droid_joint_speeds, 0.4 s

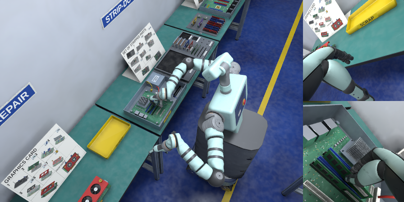R joints 111 14 -82 80 89 -101 126, 540 137 47, 0 0 -100, 100 -3 0, 0, tips 12 34 104, 14 44 105, 3 44 105. L joints -43 68 72 138 100 -96 78, 319 489 113, 0 0 -100, -87 -50 0, 81, tips 13 10 103, 18 -89 104, 3 -90 105. Torso joints 144. Base. Camera -15 1029 1511, 32 -50 -80, -88 -47 -6

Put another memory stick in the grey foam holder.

[0.05, 0.02, 0.03, 0.01, 0.06, -0.04, 0.00, 0.99, -0.003, -0.002, 0.002, 0.000, 0.000, 0.000, 0.001, 0.002, 0.002, 0.00, 0.00, 0.00, 0.00, 0.00, 0.00, 0.00, 0.00, 0.000, 0.000, 0.000, 0.000, 0.000, 0.000, 0.000, 0.000, 0.000, 0.000, 0.000, 0.000, 0.000]
